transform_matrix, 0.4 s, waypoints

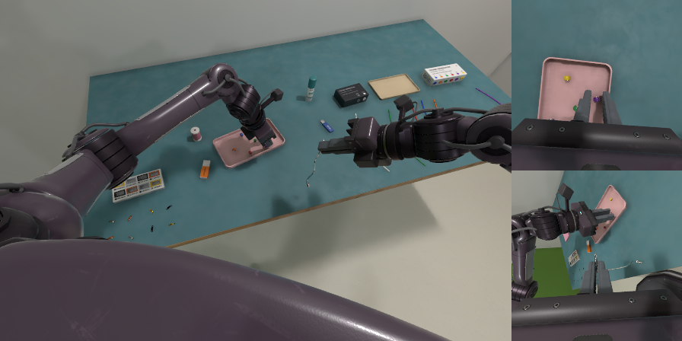R 485 -21 1018, 13 76 -63, 16 -64 -75, 3. L 602 141 837, 27 -24 -93, -67 -74 0, 17. Camera 121 21 1475, 49 16 -86, 31 -95 0
right matrix: 0.979 0.157 0.131 0.485 0.001 -0.645 0.764 -0.021 0.205 -0.748 -0.631 1.018; gripper: 0.003
left matrix: 0.692 -0.670 0.267 0.602 -0.627 -0.742 -0.237 0.141 0.357 -0.003 -0.934 0.837; gripper: 0.017

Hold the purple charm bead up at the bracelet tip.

right gripper: 0.000
left matrix: 0.699 -0.662 0.271 0.602 -0.617 -0.749 -0.240 0.141 0.361 0.001 -0.932 0.826
